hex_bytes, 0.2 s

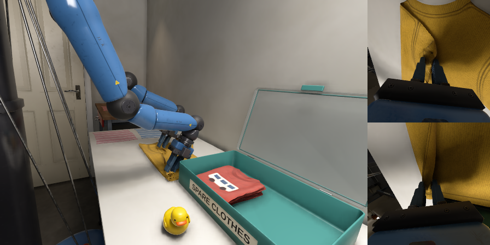R -35 360 667, -43 87 -25, 75 50 44, 20. L -108 361 945, -39 89 -23, 77 45 44, 20. Base. Camera 1169, 1 22 97, 100 -6 0

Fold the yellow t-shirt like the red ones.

8028457DB7A97F7807CA180383A7E37B28037DFC82800800800
